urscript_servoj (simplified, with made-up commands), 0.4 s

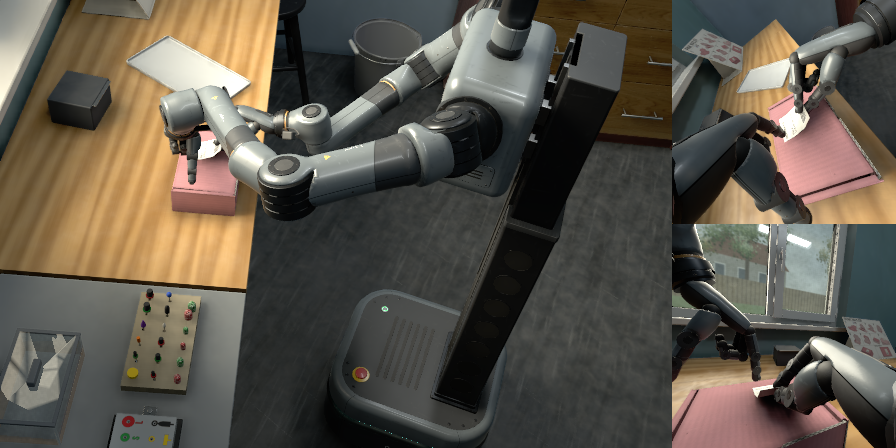R joints 25 27 -63 92 -43 -51 128, 597 36 862, 56 47 -68, 83 -34 45, 0, tips 16 39 123, 24 50 125, 6 44 69, -13 41 61. L joints 65 54 -74 89 89 -52 -16, 627 137 870, -9 15 -98, -49 86 17, 71, tips 17 13 122, 29 -105 124, 6 -44 75, -13 -40 66. Torso joints 657. Base. Camera 51 1261 2095, 13 -66 -74, -94 -32 11
right: servoj([0.4443, 0.4753, -1.1016, 1.6034, -0.7485, -0.8824, 2.2259])
right: rq_move(255)
right: set_thumb([0.016, 0.039, 0.123])
right: set_index([0.024, 0.050, 0.125])
right: set_middle([0.006, 0.044, 0.069])
right: set_ring([-0.013, 0.041, 0.061])
left: servoj([1.1415, 0.9379, -1.2835, 1.5461, 1.5584, -0.8999, -0.2724])
left: rq_move(67)
left: set_thumb([0.017, 0.013, 0.122])
left: set_index([0.029, -0.105, 0.124])
left: set_middle([0.006, -0.044, 0.075])
left: set_ring([-0.013, -0.040, 0.066])
set_torso([0.657])
set_base([0.000, 0.000, 0.0000])

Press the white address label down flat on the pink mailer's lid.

right: servoj([0.4329, 0.4656, -1.1060, 1.5721, -0.7818, -0.8649, 2.2563])
right: set_thumb([0.016, 0.043, 0.122])
right: set_index([0.024, 0.047, 0.124])
left: servoj([1.1641, 0.8703, -1.3242, 1.5084, 1.5319, -0.8720, -0.2309])
left: set_index([0.029, -0.105, 0.123])
left: set_ring([-0.013, -0.039, 0.066])
